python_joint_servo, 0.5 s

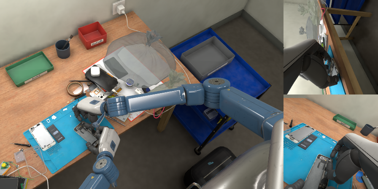R joints 51 18 -78 87 26 -55 70, 742 132 10, -4 27 -96, 98 20 2, 8, tips 24 45 155, 25 88 156, 9 62 106, -14 57 94, -30 55 85. L joints 30 48 -72 118 -7 -42 1, 639 126 19, 73 19 -66, -26 96 -1, 38, tips 19 -24 176, 21 -105 178, 9 -62 94, -14 -59 85, -30 -58 76. Torso joints 419. Camera 178 408 1323, 35 -40 -85, -59 -79 13
right.servo_j([0.897, 0.306, -1.366, 1.515, 0.448, -0.960, 1.218])
right.gripper.move(0.008)
right.move_thumb(0.024, 0.045, 0.155)
right.move_index(0.025, 0.088, 0.156)
right.move_middle(0.009, 0.062, 0.106)
right.move_ring(-0.014, 0.057, 0.094)
right.move_little(-0.030, 0.055, 0.085)
left.servo_j([0.525, 0.846, -1.257, 2.064, -0.125, -0.726, 0.022])
left.gripper.move(0.038)
left.move_thumb(0.019, -0.024, 0.176)
left.move_index(0.021, -0.105, 0.178)
left.move_middle(0.009, -0.062, 0.094)
left.move_ring(-0.014, -0.059, 0.085)
left.move_little(-0.030, -0.058, 0.076)
torso.move(0.419)

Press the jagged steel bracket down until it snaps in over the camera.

right.servo_j([0.897, 0.281, -1.359, 1.467, 0.447, -0.951, 1.215])
right.move_middle(0.009, 0.062, 0.105)
left.servo_j([0.525, 0.845, -1.258, 2.061, -0.123, -0.726, 0.022])
left.gripper.move(0.024)
left.move_thumb(0.021, -0.030, 0.176)
left.move_index(0.022, -0.099, 0.177)
left.move_ring(-0.015, -0.059, 0.084)
